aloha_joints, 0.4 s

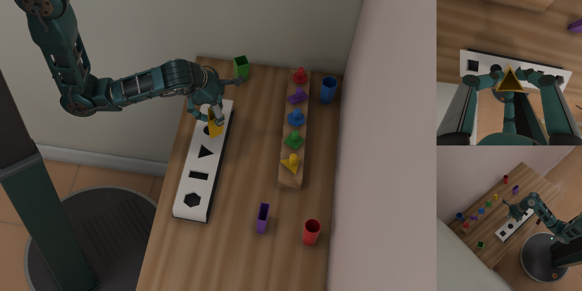R joints 38 -4 125 35 -91 119, 374 -158 946, 14 -15 -98, -88 -48 -6, 24, tips 0 -19 152, 18 11 152, -18 11 152. Torso joints 772. Base. Camera -133 -988 2247, 30 47 -83, 85 -53 0
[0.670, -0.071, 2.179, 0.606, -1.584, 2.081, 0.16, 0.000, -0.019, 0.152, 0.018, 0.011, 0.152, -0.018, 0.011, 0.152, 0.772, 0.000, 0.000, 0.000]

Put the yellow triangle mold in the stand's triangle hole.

[0.766, -0.183, 2.211, 0.555, -1.468, 2.110, 0.06, 0.000, -0.008, 0.148, 0.005, 0.003, 0.146, -0.005, 0.003, 0.145, 0.772, 0.000, 0.000, -0.001]
